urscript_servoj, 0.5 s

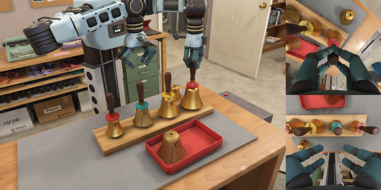R joints 89 58 -75 123 -82 102 -4, 389 -194 282, 0 0 -100, -34 -94 0, 41, tips 18 -28 113, 19 29 113, -19 28 113, -19 -29 113. L joints 91 13 -85 76 -90 95 163, 508 11 245, 0 0 -100, -17 99 0, 0, tips 19 4 130, 19 -5 131, -19 -4 130, -19 5 130. Torso joints 703. Base. Camera 946 -747 599, -61 62 -49, 74 67 -6
servoj([1.5616, 1.0074, -1.3148, 2.1471, -1.4397, 1.7795, -0.0683]) # right
rq_move(162) # right
set_thumb([0.018, -0.028, 0.113]) # right
set_index([0.019, 0.029, 0.113]) # right
set_middle([-0.019, 0.028, 0.113]) # right
set_ring([-0.019, -0.029, 0.113]) # right
servoj([1.5928, 0.2273, -1.4881, 1.3327, -1.5750, 1.6572, 2.8459]) # left
rq_move(255) # left
set_thumb([0.019, 0.004, 0.130]) # left
set_index([0.019, -0.005, 0.131]) # left
set_middle([-0.019, -0.004, 0.130]) # left
set_ring([-0.019, 0.005, 0.130]) # left
set_torso([0.703])
set_base([0.000, 0.000, 0.0000])

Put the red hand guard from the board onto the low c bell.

rq_move(163) # right
set_index([0.019, 0.028, 0.112]) # right
set_middle([-0.019, 0.028, 0.112]) # right
set_ring([-0.019, -0.028, 0.112]) # right
servoj([1.5782, 0.2296, -1.4979, 1.3386, -1.5856, 1.6413, 2.8481]) # left
set_thumb([0.018, -0.026, 0.107]) # left
set_index([0.019, 0.037, 0.090]) # left
set_middle([-0.019, 0.036, 0.092]) # left
set_ring([-0.019, -0.036, 0.092]) # left
set_base([0.000, 0.000, 0.0001])
